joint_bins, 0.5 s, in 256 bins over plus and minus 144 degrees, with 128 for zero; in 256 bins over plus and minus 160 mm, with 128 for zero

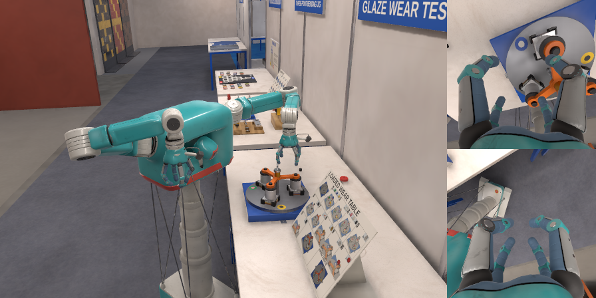R joints 98 90 -70 121 -62 98 -12, 342 -330 333, 0 0 -100, -40 -92 0, 38, tips 0 -26 123, 26 0 123, 0 26 123, -25 0 123. L joints 69 83 -61 129 -84 88 42, 353 316 188, 0 1 -100, 94 -33 0, 96, tips 0 56 124, 54 0 123, 0 -54 123, -54 0 123. Torso joints 493. Base. Camera 1217 -1003 897, -64 66 -38, 73 68 -4

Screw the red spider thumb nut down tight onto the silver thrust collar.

128 128 128 128 128 128 128 76 128 128 128 128 128 128 128 128 128 128 128 128 118 138 127 115 127 120 121 132 128 118 128 118 128 128 128 139 128 139 128 128 128 128 128 128
